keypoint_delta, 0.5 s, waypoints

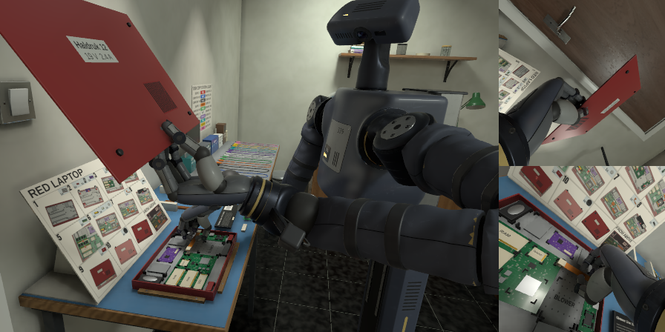R -148 496 826, 0 100 0, -99 0 16, 2, tips 18 34 107, 19 56 108, 7 45 65, -10 42 57, -22 42 52. L -106 79 393, -50 -86 9, 86 -50 6, 0, tips 15 -41 124, 21 -53 125, 4 -51 125, -11 -49 118, -28 -53 108. Base. Camera 522, 1 29 96, 100 -4 0

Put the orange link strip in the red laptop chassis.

R497515499498500503507500502t501503499i501495497m500500500r500500500l501499500 L499499500501501501501501501t502462478i498523488m501513493r500502499 B500500500
